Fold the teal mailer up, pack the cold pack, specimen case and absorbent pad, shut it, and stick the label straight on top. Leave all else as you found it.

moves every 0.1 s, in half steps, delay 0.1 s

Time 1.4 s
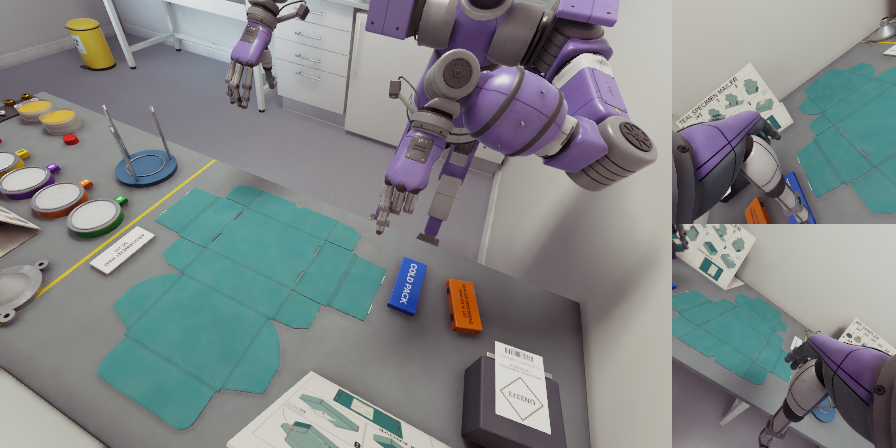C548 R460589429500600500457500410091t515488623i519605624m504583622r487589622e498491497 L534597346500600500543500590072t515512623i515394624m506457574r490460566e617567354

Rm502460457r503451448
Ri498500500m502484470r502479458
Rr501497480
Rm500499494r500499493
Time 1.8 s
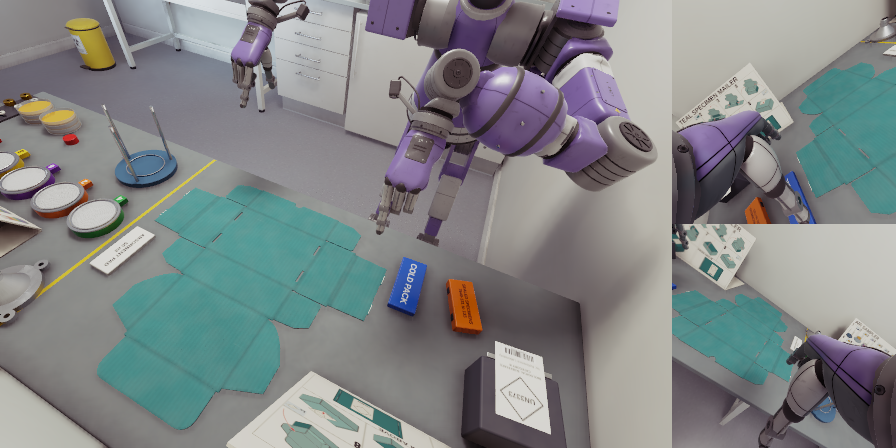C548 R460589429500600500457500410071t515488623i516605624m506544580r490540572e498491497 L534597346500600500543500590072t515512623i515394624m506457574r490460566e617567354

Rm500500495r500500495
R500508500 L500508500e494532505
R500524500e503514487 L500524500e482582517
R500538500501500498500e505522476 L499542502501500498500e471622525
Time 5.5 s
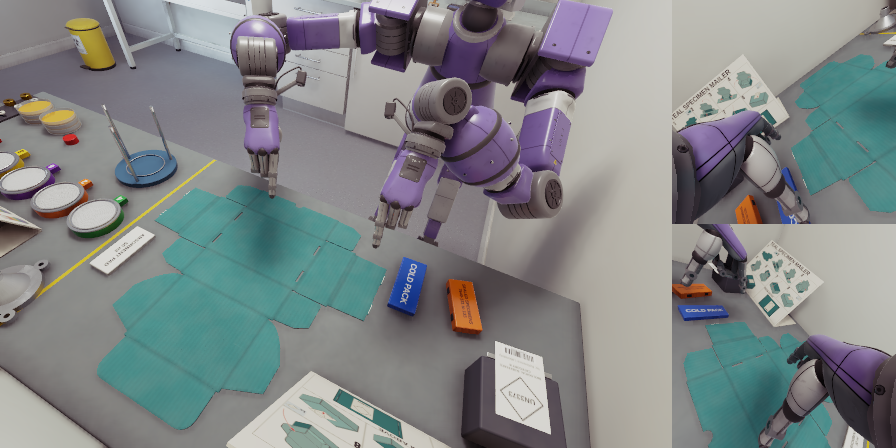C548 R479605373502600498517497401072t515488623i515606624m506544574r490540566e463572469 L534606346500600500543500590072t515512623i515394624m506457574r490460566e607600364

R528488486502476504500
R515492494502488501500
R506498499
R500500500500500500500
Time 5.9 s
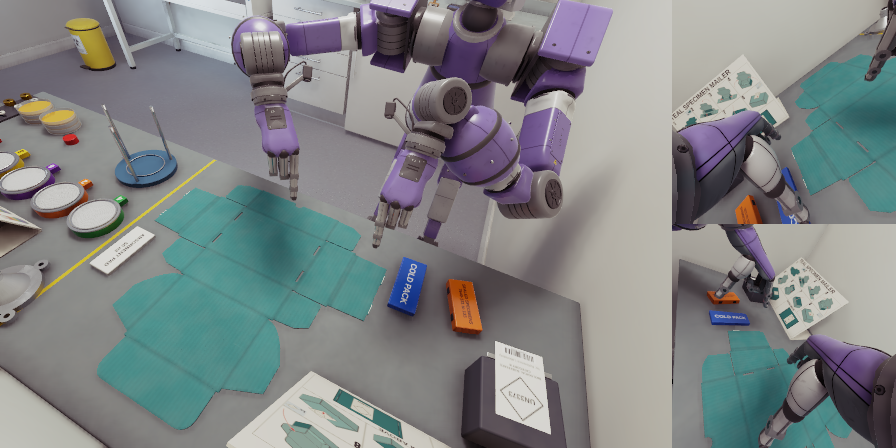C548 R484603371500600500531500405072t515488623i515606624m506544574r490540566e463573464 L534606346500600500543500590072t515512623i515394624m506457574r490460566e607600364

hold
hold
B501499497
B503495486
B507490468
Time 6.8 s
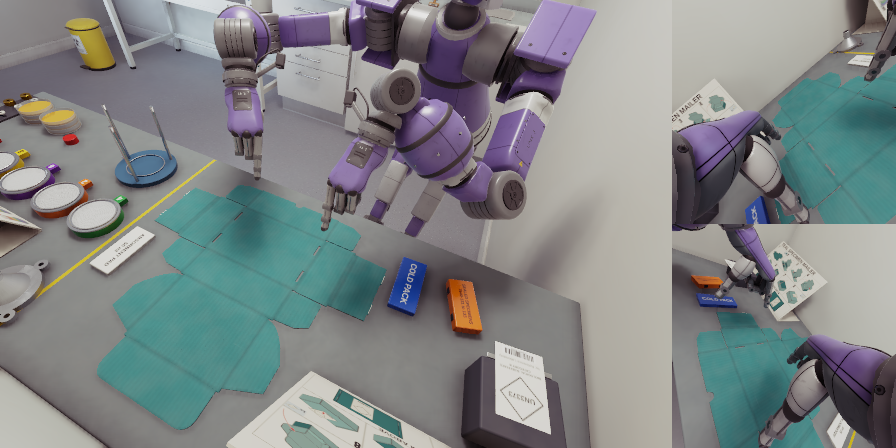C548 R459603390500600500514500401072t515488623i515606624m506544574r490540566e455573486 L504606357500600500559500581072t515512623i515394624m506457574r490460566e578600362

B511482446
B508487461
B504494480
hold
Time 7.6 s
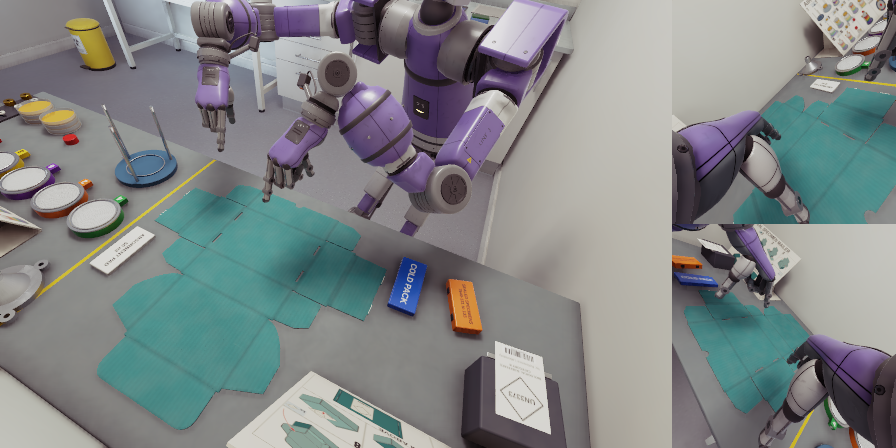C548 R445603406500600500502500400072t515488623i515606624m506544574r490540566e452573501 L485606368500600500568500574072t515512623i515394624m506457574r490460566e560600364

hold
hold
E504499
E524497
E555493
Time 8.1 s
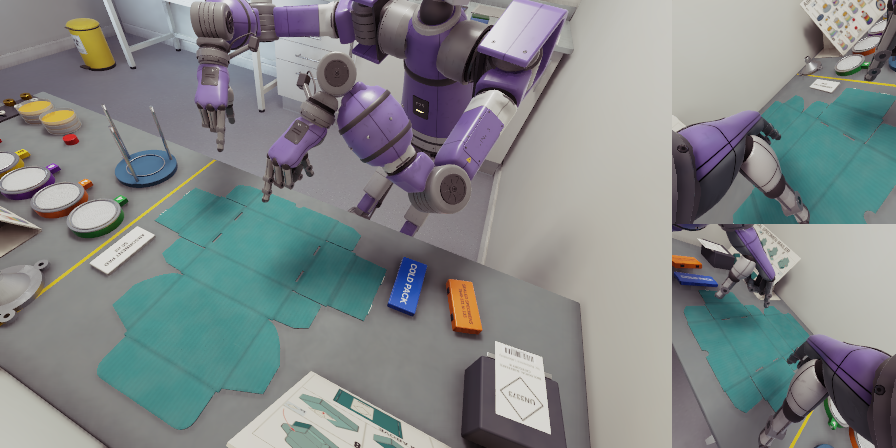C548 R445603406500600500502500400072t515488623i515606624m506544574r490540566e452573501 L485606368500600500568500574072t515512623i515394624m506457574r490460566e560600364

E587489
E606486
E605486
E582489
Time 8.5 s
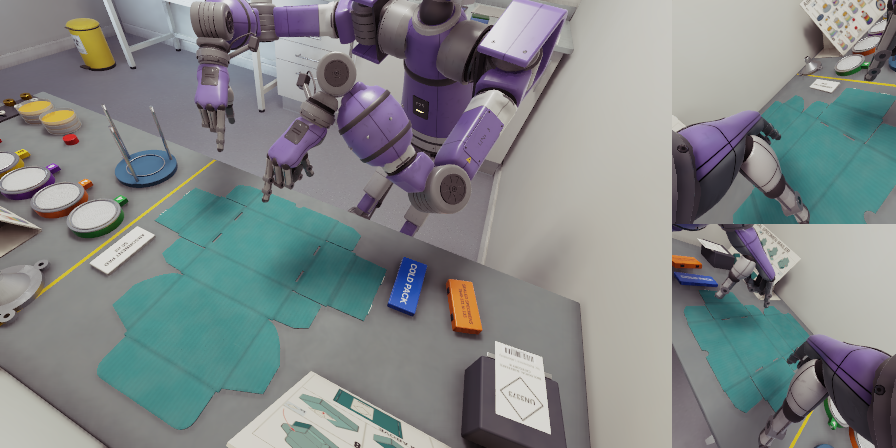C548 R445603406500600499502499400072t515488623i515606624m506544574r490540566e452573501 L485606368500600500568500574072t515512623i515394624m506457574r490460566e560600364

hold
hold
hold
hold
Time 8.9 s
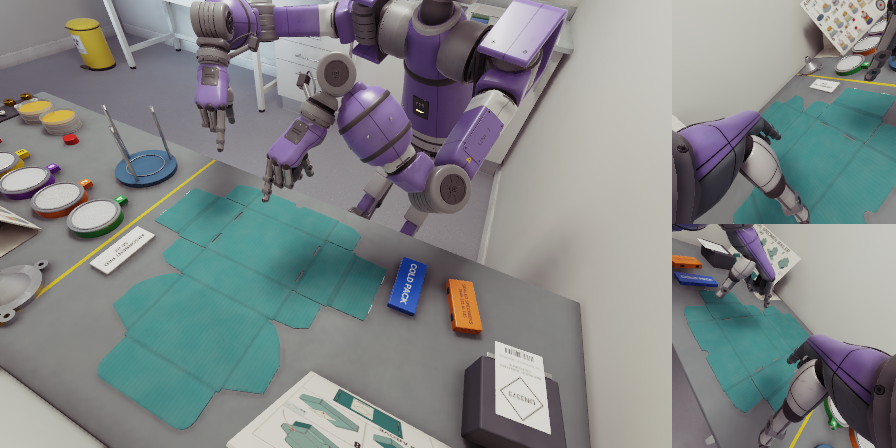C548 R445603406500600500502500400072t515488623i515606624m506544574r490540566e452573501 L485606368500600500568500574072t515512623i515394624m506457574r490460566e560600364

hold
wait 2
R503516458 L518516477500504500500
R507532415 L537534455500510500500
R509542388 L547546440500512500500
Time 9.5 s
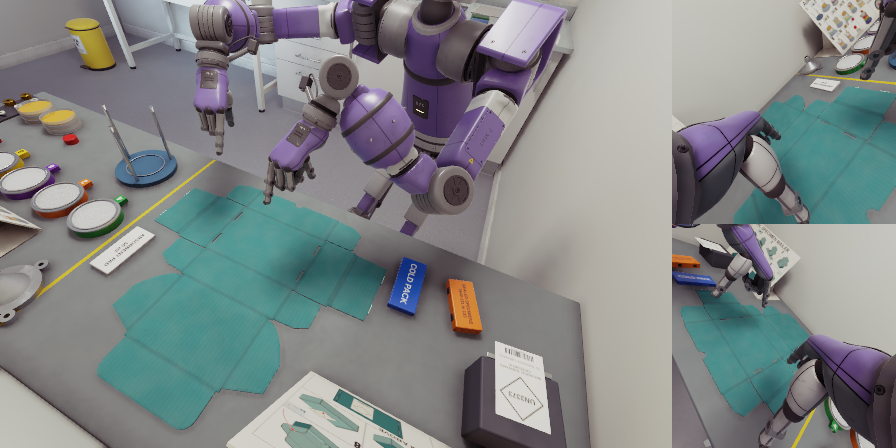C548 R445606398500600499502499400072t515488623i515606624m506544574r490540566e451576494 L488609364500600499570500572072t515512623i515394624m506457574r490460566e565602362

R507542390 L546544441501512502500
R507542392 L545540444500512500500
R507540395 L545540447500512500500
R508540394 L545542444498512501500
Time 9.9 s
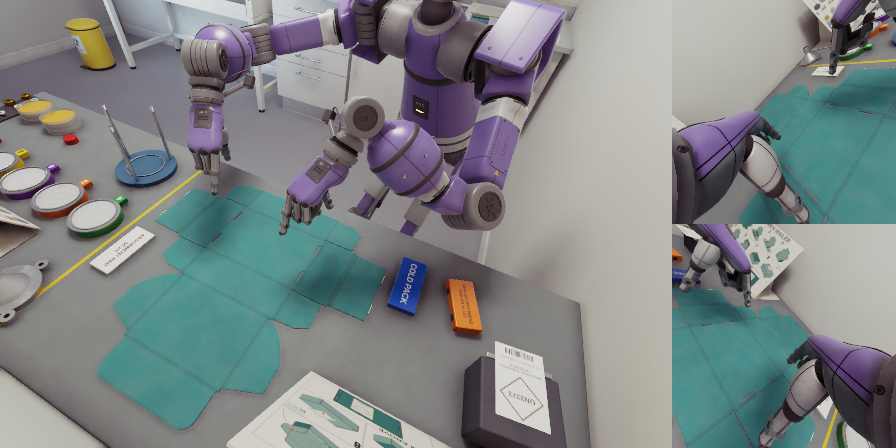C548 R446615376501600500502500400072t515488623i515606624m506544574r490540566e452581472 L497618352500600500576500565072t515512623i515394624m506457574r490460566e581606358

R509542391 L545544444500510503500
R507540392 L537548452500510500500
R507544395 L530556463500508500500e557506500
R505556414 L516562478
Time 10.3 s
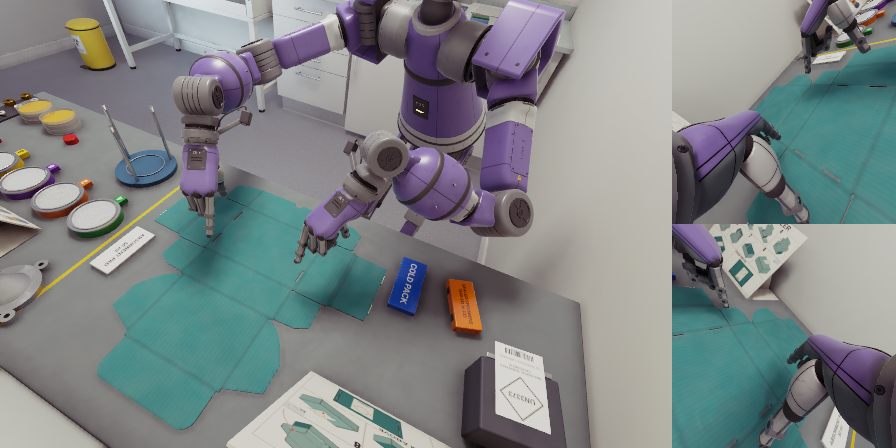C548 R448623354501600500502500400072t515488623i515606624m506544574r490540566e460583451 L505628342499600499580501560072t515512623i515394624m506457574r490460566e595608357

R504566435 L508564491
R501570464 L500552500
R499566486 L501536502
R497552500e509516498 L500524503
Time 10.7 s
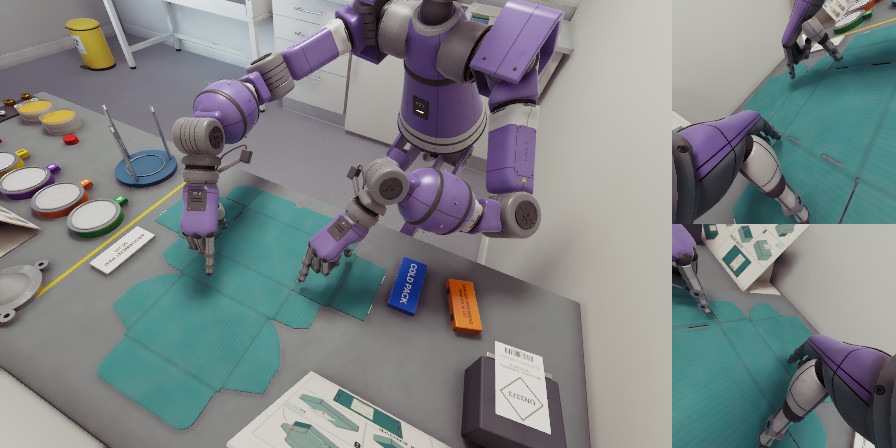C548 R449635346500600500502500400072t515488623i515606624m506544574r490540566e467585441 L506638341499600499581501559072t515512623i515394624m506457574r490460566e598611359

R498534501 L500518500
R498518501 L500512500
hold
R500500500 L500500500
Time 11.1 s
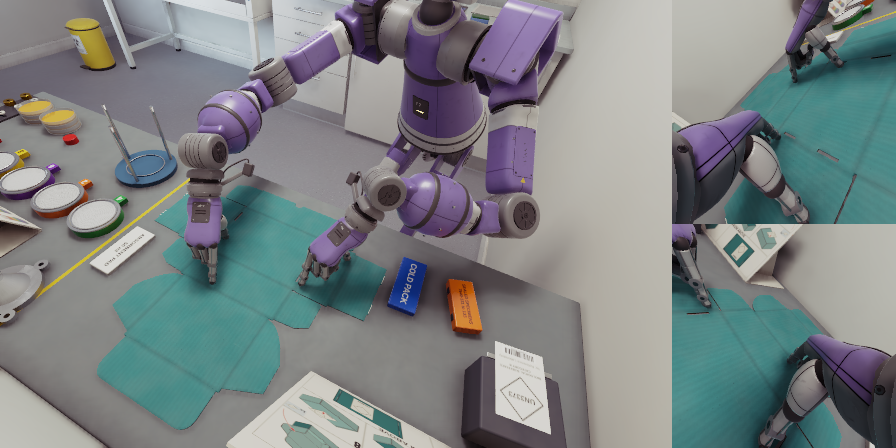C548 R449641346500600500502500400072t515488623i515606624m506544574r490540566e468587440 L506641341499600499580501559072t515512623i515394624m506457574r490460566e599612360

hold
R500502500
R500504500 L500504500
R500508500 L500508500
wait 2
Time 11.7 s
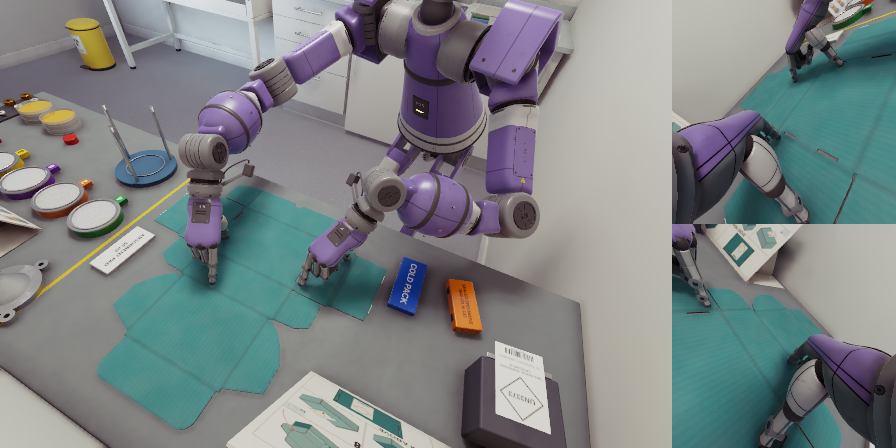C548 R449642346500600499502499400073t515487623i515606624m506544574r490540566e468587440 L506642341499600499580501559072t515513623i515394624m506457574r490460566e599612360

R499506508500510500500 L497504490500510500500
R500506517500520500500 L494504479500518500500
R501506524500524500500t501501500 L495504474500522500500
R505506526500524500500 L496504475500524500500t498498501
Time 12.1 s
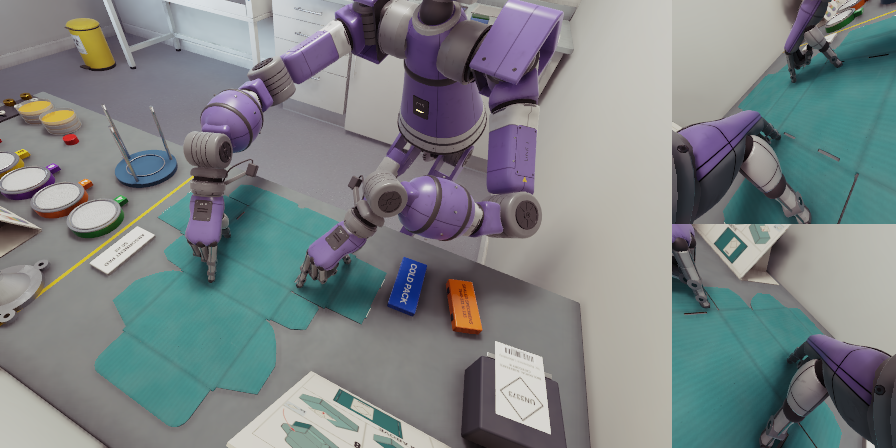C548 R449642348500600500493500400072t513488623i516606623m506544574r490540566e467588443 L505642339499600500585501553073t516514622i515395624m506457574r490460566e599611359

R509506526500524500500t502499500 L498504477498524501500t498497501
R512506526499524498500 L499504478498524501500
R514506529499524498500t503498500 L500504480500524500500t498496501
R516506528500522500500i500499500 L500504480500522500500
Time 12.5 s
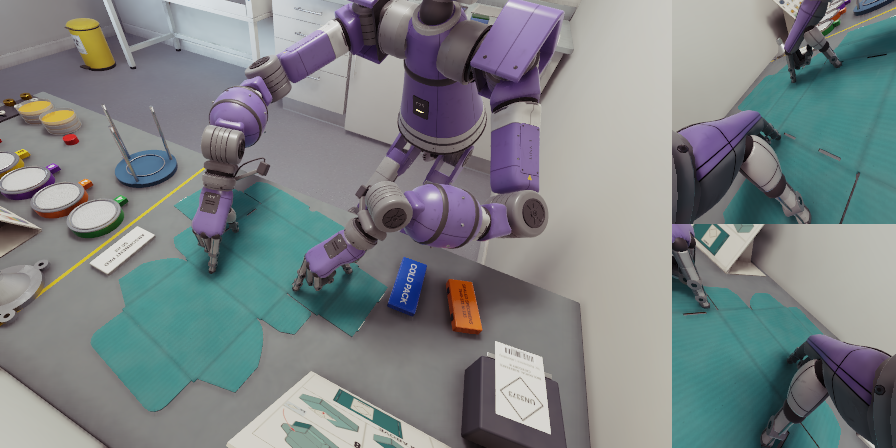C548 R451641354500600499475499403071t513489623i515606624m506544574r490540566e463591452 L505642334499600500593501536073t516514623i515394624m506457574r490460566e600608357

R510506517500514500500t504498499 L500504487500514500500t497496501
R506506508
Rt504498499 L500504497498502501500t498496501
hold
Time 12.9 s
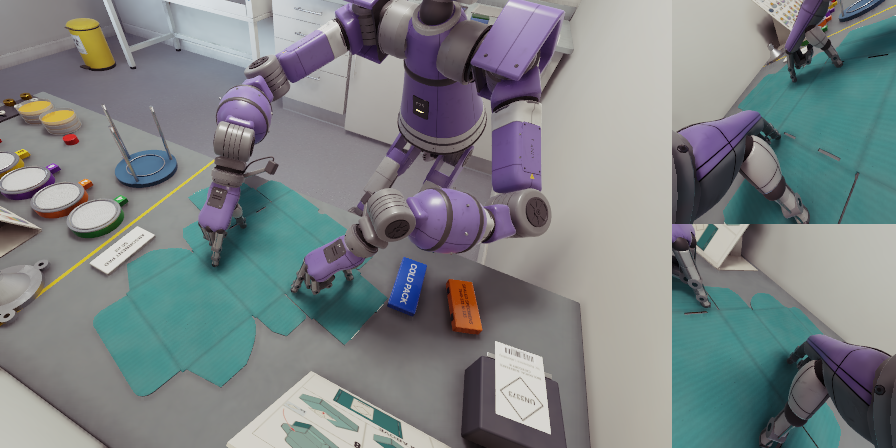C548 R452642356500600499469499405072t515488623i515606623m506544574r490540566e462592454 L505642333499600500595501530073t515513623i515394624m506457574r490460566e600606356

Rt505498500
Rt503498500
Lt499496501
Rt503499499
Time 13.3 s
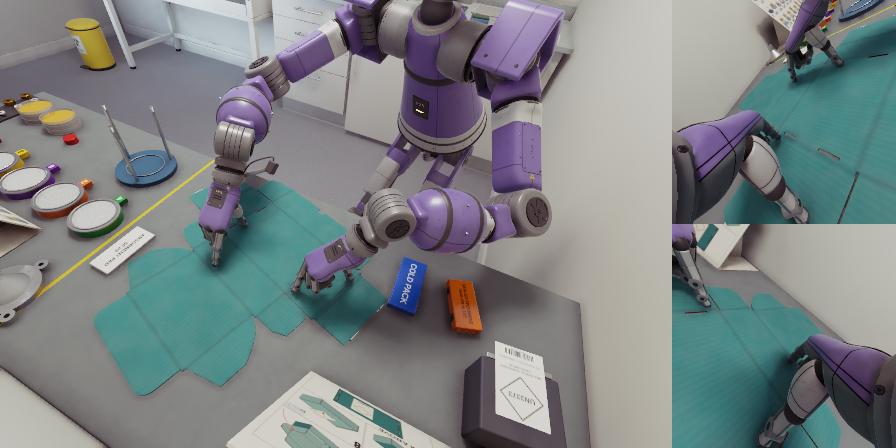C548 R452642356500600499469499405073t516487623i515605623m506544574r490540566e462592454 L505642333499600500595501530072t515513623i515394624m506457574r490460566e600607356

Rt502500499
Rt504499499i500499500
Rt502500500i500498501 Lt500495501
Rt503500500i500496501 Li500501500
Rt501500500i500495502
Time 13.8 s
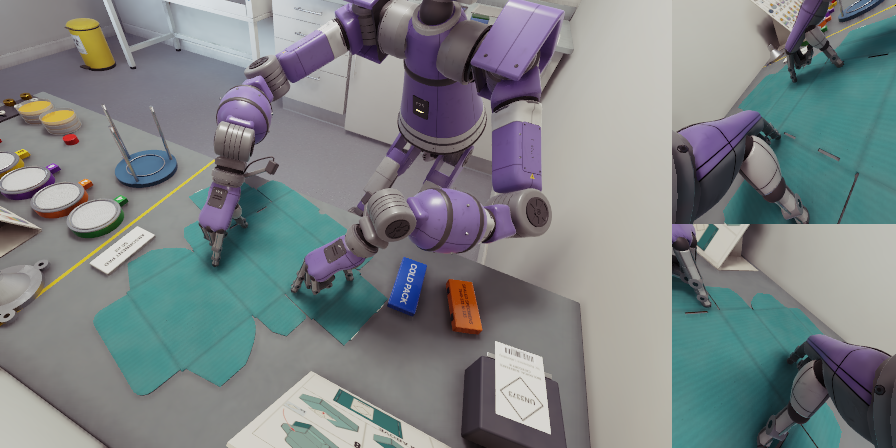C548 R452642356500600499469499405072t517487622i515605624m506544574r490540566e462592454 L505642333499600499595501530072t515513622i515394624m506457574r490460566e600607356

Ri500495502
Rt500501500i500494502
R499504498t502501500 L499498498t500492502i500504502
R498496497502498499500t501501500i501495501 L499482498t499493501
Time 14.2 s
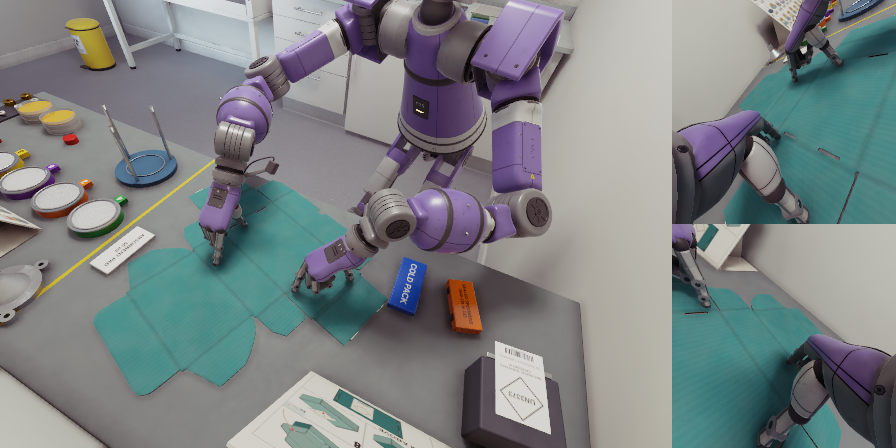C548 R452642356500600499469499405071t516487622i515603625m506544574r490540566e462592454 L505642333499600499595501530072t515512623i515394623m506457574r490460566e600606356

R496494495502494499500t502501500 L500466503t499492502i499507502
R499506496t501501501i501498500 L498464511500498503500t500498501i500503501
R500516497t499500501 L497472522500494503500t501499501i500503501
R500516500 L498484534498490504500t501500500i500502500
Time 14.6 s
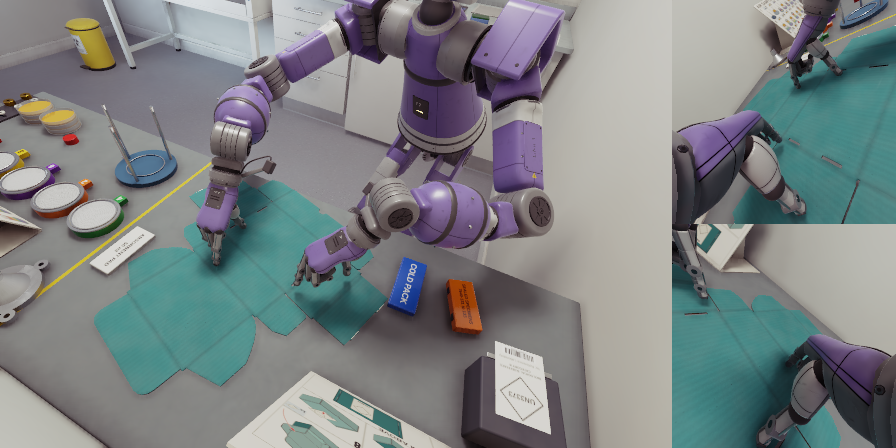C548 R452641355500600498472498404068t518488623i515598625m506544574r490540566e462592454 L505635335498600499595502532061t515505625i515400626m506457574r490460566e600605355

R501516502t497500500i501500500 L497492542498488504500t500497500i500503500
Rt499500500 L496498545498488504500i500503500
Rt497501501i501499501 L495498546496488505500t500494501i500505501r500500499
Ri501498501 L495498546496488505500t500501500i500499500r500500499
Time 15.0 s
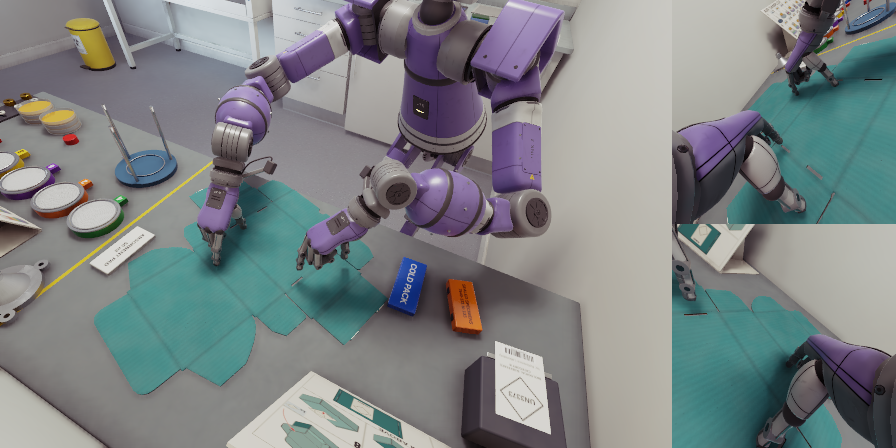C548 R452641355500600498471498404069t517487623i515598625m506544574r490540566e462592454 L504634344495600497592506540055t515501625i515405626m506457574r490460566e601609357

Rt497502500i502498501 L493496548498488507500t500498499i500502499r500499500
Rt497501500 L495496546499488506500t500499499i500501499r500500501e495516514
R500516503t496501500 L495498546498486504500t500495499i500505499e491516514
L495498546496486505500i500505498
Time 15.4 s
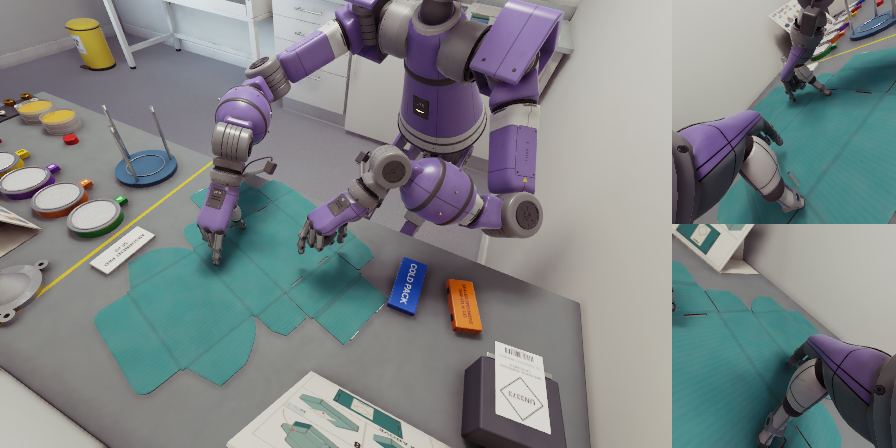C548 R452641355500600498471498404068t517487623i515597626m506544574r490540566e462592454 L503633354491599494587511548051t515498624i515408625m506457574r490460566e600612361

L495498546496488505500t500495495i500505495
L495498546498488504500t500495493i500505492
Rt497502500 L495498546498488504500t500496493i500504492
Ri502499500 L495498546496488505500t500496492i500504492
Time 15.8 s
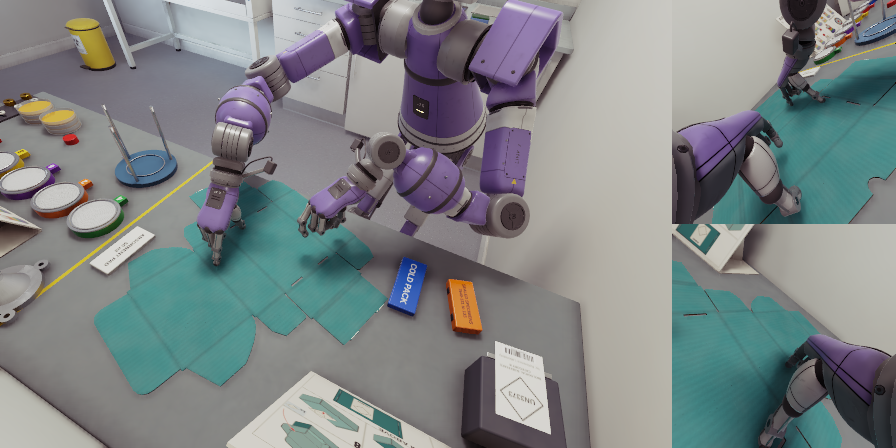C548 R452641355500600498471498404068t515487622i515597626m506544574r490540566e462592454 L502632363488599491582515555040t515491618i515416617m506457574r490460567e596617365

L496500548496488505500t500493498i500506500r500500499
L500504547496488505500t500499498i500500499
Rt498501500 L506514545498490504500t500496495i500503497
Rt498498499i503498501 L520532547t501487496i502513495m500500498r500500498
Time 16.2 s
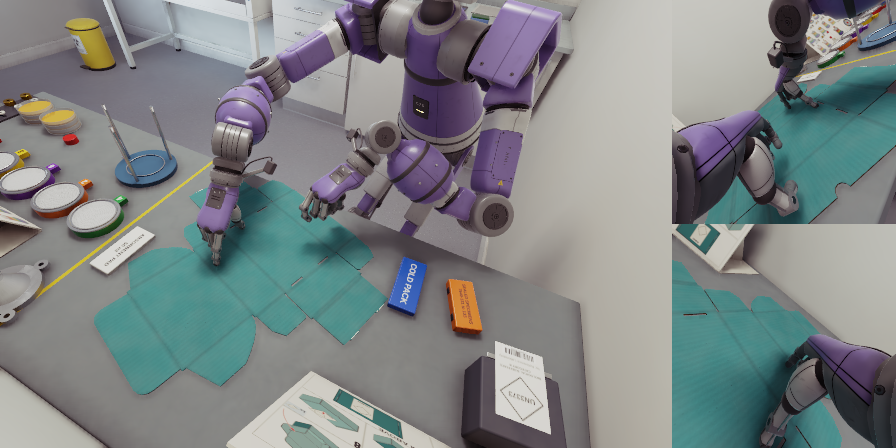C548 R452641355500600497471497404068t514488622i515597625m506544574r490540566e462592454 L502633373485598487577520561034t515487613i515420614m506457574r490460566e593622371

Rt497496498i503497501 L527540540t500502499i500498499m500500499r500500499e530518520
Rt497494498i502497501 L518526521t500501500i500498500m500500501r500500501e523508508
Rt499495498i502496501 L506510505t500493498i501507497m500500499r500500499
Rt501499500 L500502500t500501496i500499496m500500501r500500501
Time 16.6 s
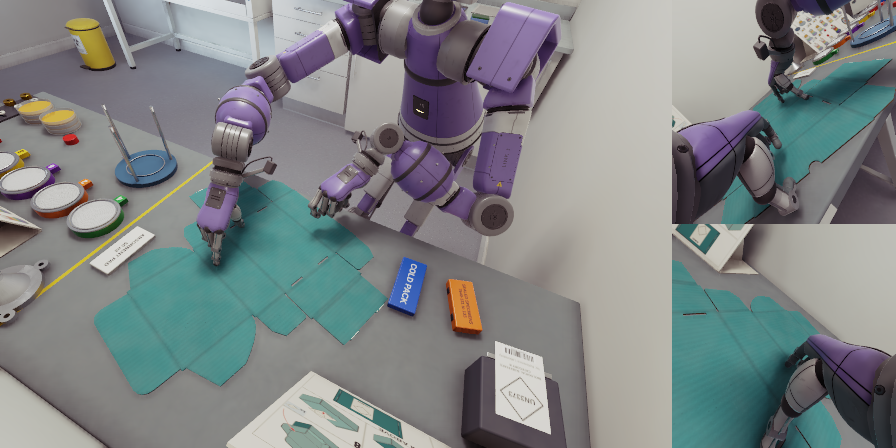C548 R451641355499600497471497404073t512482620i516597626m506544574r490540566e462592454 L506638379485598487576520562026t515482611i516425611m506457573r490460565e598624374

Rt503504502 Lt500495498i500505498m500500499r500500499
Rt503506503i501496501 Lt500505497i499494498m500500501r500500501
Ri501495501 Lt500504499i499496499m500500501r500500501
Rt502504502 L498502497i499495500
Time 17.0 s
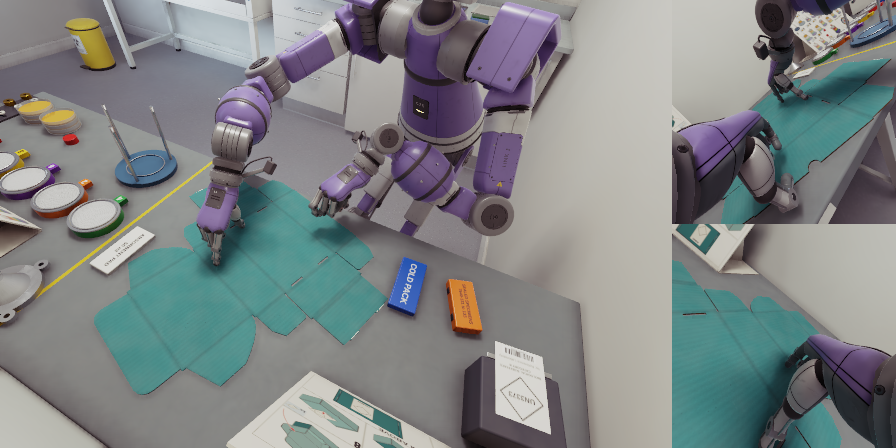C548 R451641355499600497472497404071t514485622i516597626m506544574r490540566e462592454 L506638379485598487576520562028t516483607i516423608m506457574r490460565e598624374

Rt502504502
Rt502505502i501494502
hold
Ri501494501
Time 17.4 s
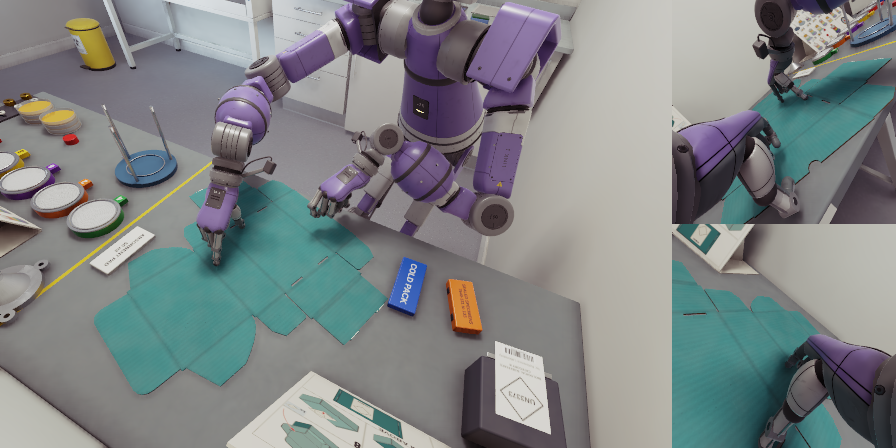C548 R451641355500600497472497404069t514486622i516597626m506544574r490540566e462592454 L506638379485598487576520562031t516485608i516421609m506457574r490460566e598624374

Rt502505502i501495501
Ri501496501
Rt502506502 Le498494491
Ri501497501 Le498474467
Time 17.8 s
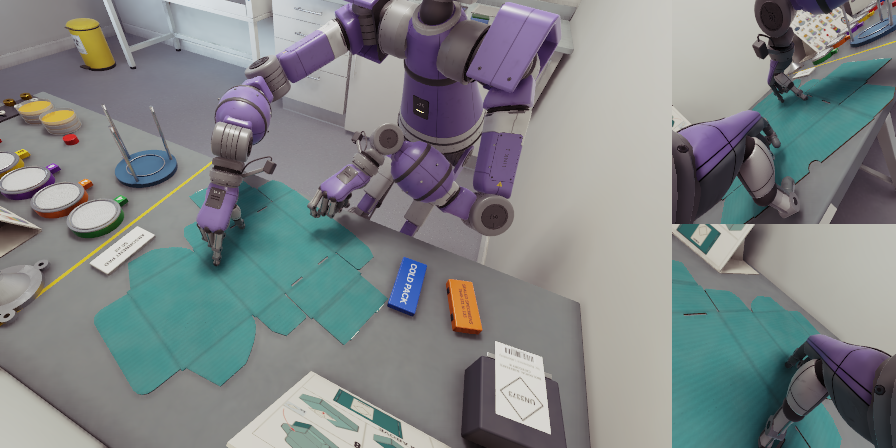C548 R451641355500600498472498404069t515487623i516597626m506544574r490540566e462592454 L506638379485598487576520562031t516485608i516421609m506457574r490460566e598624373

Ri501497500 Le494454445
Ri501498500 Le489442436
Rt502505502i501499500 Le487440440
Le485440446
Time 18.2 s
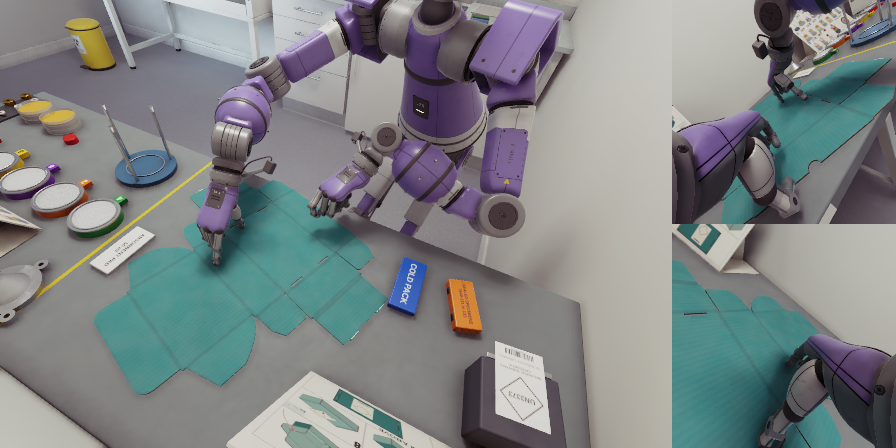C548 R452641355500600498472498404068t515487623i516598626m506544574r490540566e462592454 L506638379485598487576520562031t516485608i516421609m506457574r490460566e596614362

Le482438449
Le478438454
Le476434458
Le475434464
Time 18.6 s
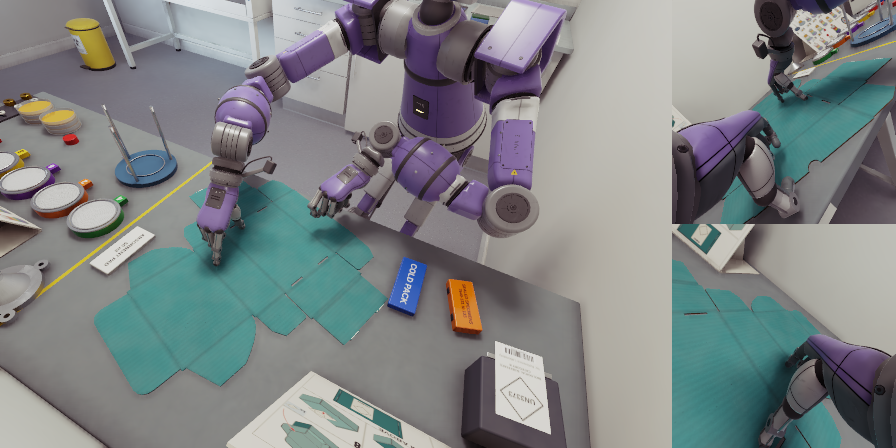C548 R452641355500600498472498404068t515488623i516598626m506544574r490540566e462592454 L506638379485598487576520562031t516485608i516421609m506457574r490460566e592601352

Le482452476
hold
hold
hold
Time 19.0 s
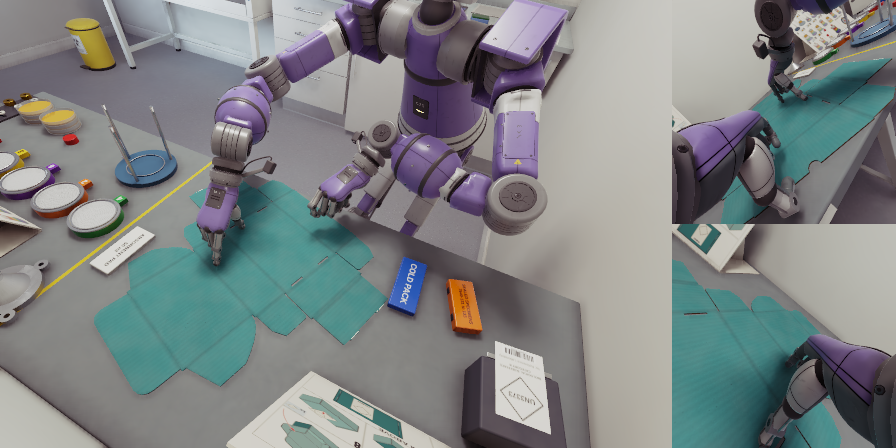C548 R452641355500600498472498404068t515488623i516598626m506544574r490540566e462592454 L506638379485598487576520562031t516485608i516421609m506457574r490460566e589595349

Rt503504500
Rt502503500
hold
Rt501500500
Rt501497499
Rt501495498
hold
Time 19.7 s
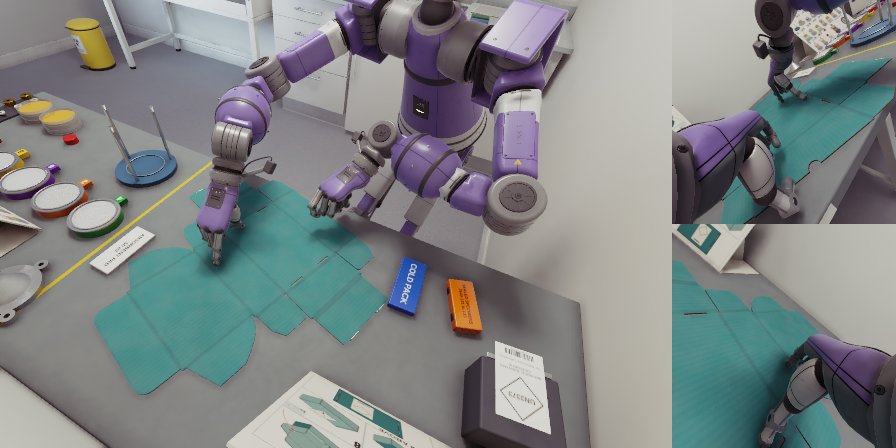C548 R451641355500600497472497404068t516487622i516597626m506544574r490540566e462592454 L506638379485598487576520562031t516485608i516421609m506457574r490460566e589595349

Rt500497499i501499500
Rt499501501 L499508498
R501516502t499503502 L498520497
Rt499503502 L496530495
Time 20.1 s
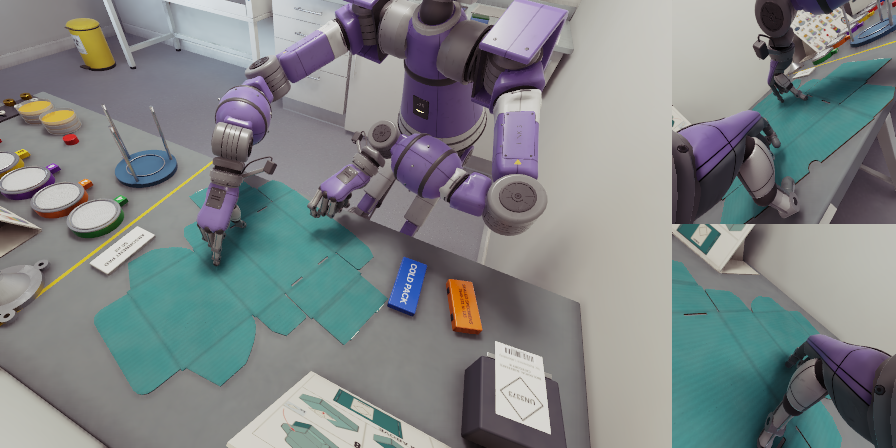C548 R452641355499600497472497404071t516485621i515597625m506544574r490540566e462592454 L506639379485598487576520562031t516485608i516421609m506457574r490460566e590596350

Rt499504502i501498501 L496534495
L494524492
Rt499505502i501497501 L490514487
L485504484
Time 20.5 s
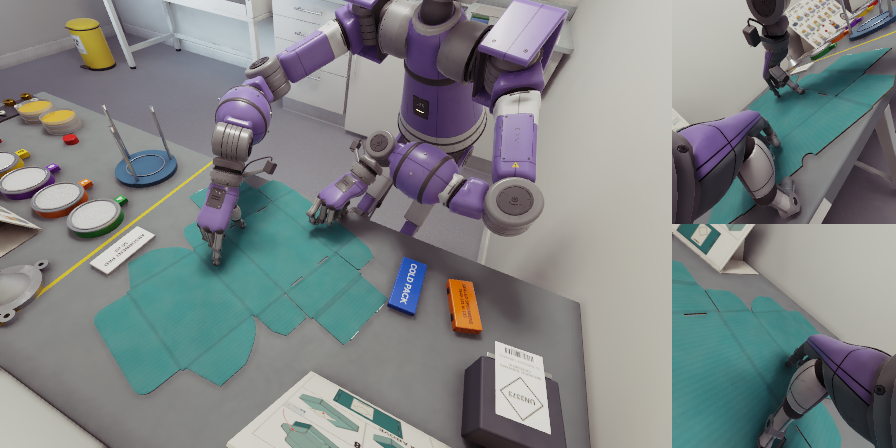C548 R452641355500600497472497404070t515485622i515598626m506544574r490540566e462592454 L506644378485598487576520562031t516485608i516421609m506457574r490460566e590598351

Rt499505501 L485504484
Rt500506501 L488504484e495492496
L490504487
L492496489
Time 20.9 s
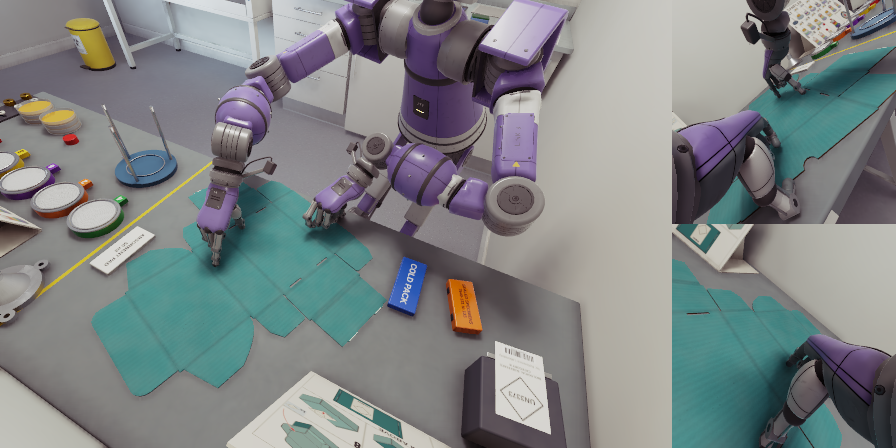C548 R451641355500600498471498404070t514487622i515600625m506544574r490540566e462592454 L504644376485598488576519562033t516487608i516421609m506457574r490460566e590597350

L491482492
Rt502503501 L489466488t500497500
Rt502502501i502493502 L488454487
L483452480
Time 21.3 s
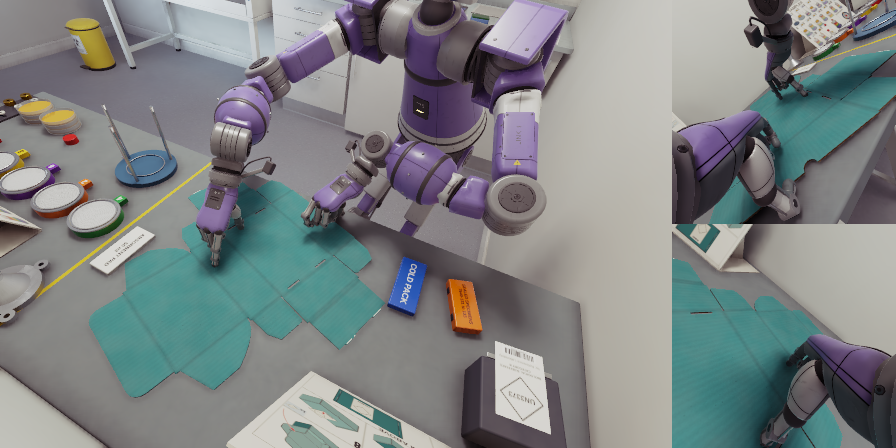C548 R451641355500600499471499404068t514489623i515600625m506544574r490540566e462592453 L502640374485598488576520562032t516486608i516421609m506457574r490460566e589594349

Rt502501501 L482456479t500500499e489470488
L496470495t500501500
L522490526
Ri502494501 L535528541
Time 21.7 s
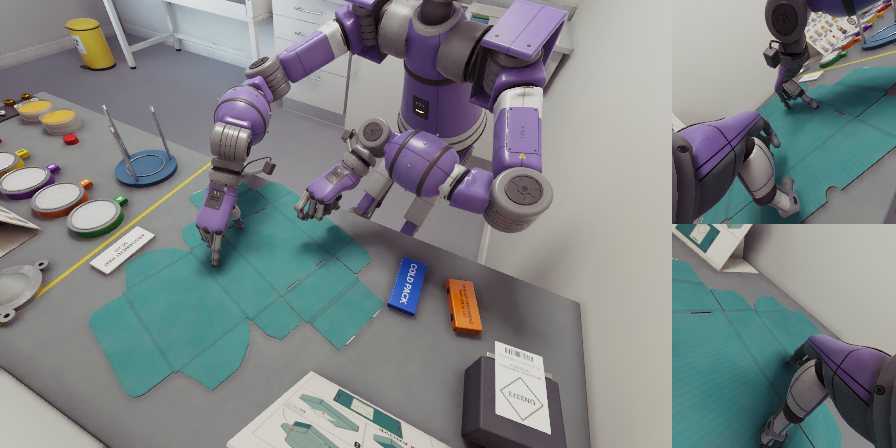C548 R451641354500600498471498404068t514489623i515600625m506544574r490540566e462592453 L501632372485598488576520562031t516485608i516421609m506457574r490460566e588591347

Ri503494501 L531566534
Rt503500500 L519566518e514532515
L509538508e505514506
Ri503493502 L501508502
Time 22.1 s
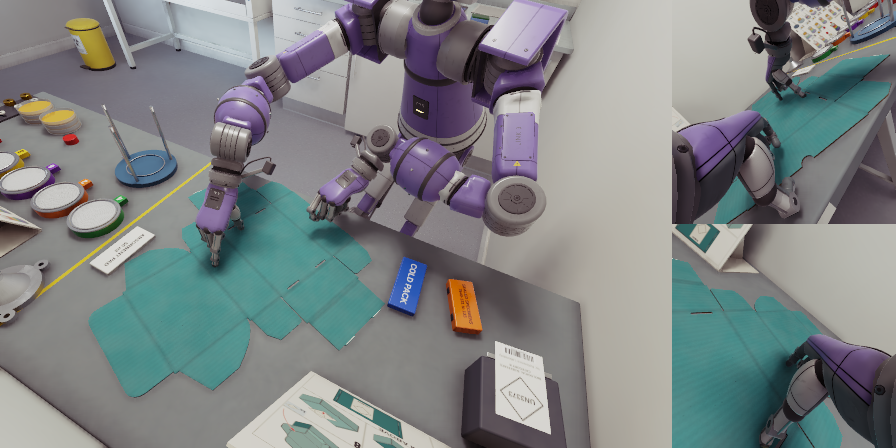C548 R451641354500600498471498404068t515489623i516600625m506544574r490540566e462592453 L506642378485598487576520562031t516485608i516421609m506457574r490460566e590597350

Ri502492502
hold
hold
Rt502500500
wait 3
Rt502500500
Ri501492502
Rt503501500
hold
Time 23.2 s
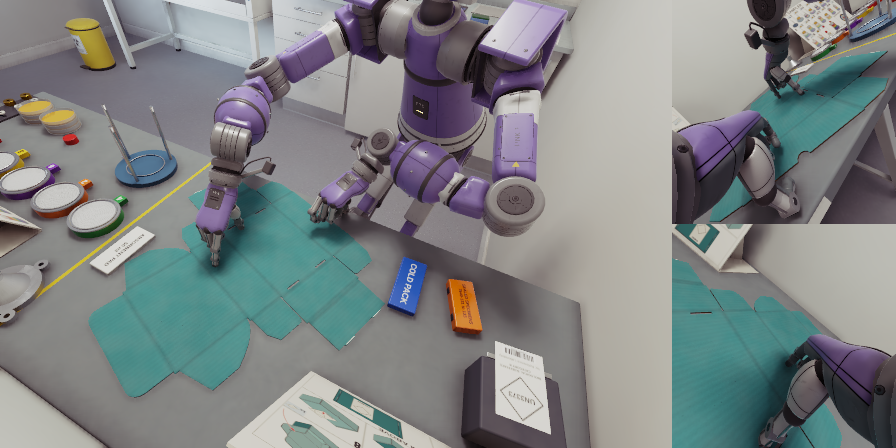C548 R451641354500600498472498404069t515488623i515599626m506544574r490540566e462592453 L506643379485598487576520562031t516485608i516421609m506457574r490460566e590597350

Rt503503500 L498502497
Rt503504501 L494508485500502500500
L489512476500504500500
Rt505503501 L486510475
Rt504503501 L483504480
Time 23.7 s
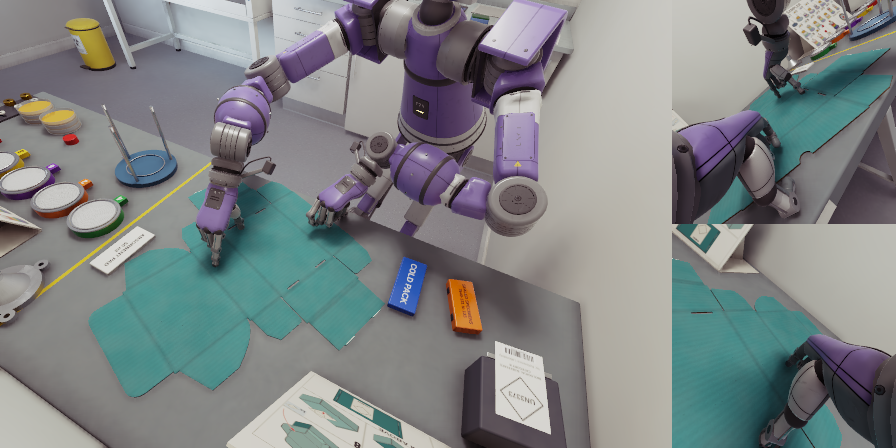C548 R451641355500600498472498404068t515489623i515599625m506544574r490540566e462592453 L505644376485598488577520560031t516485608i516421609m506457574r490460566e591596349

L482504483
L485504484
L485506484
L488502487t500497499
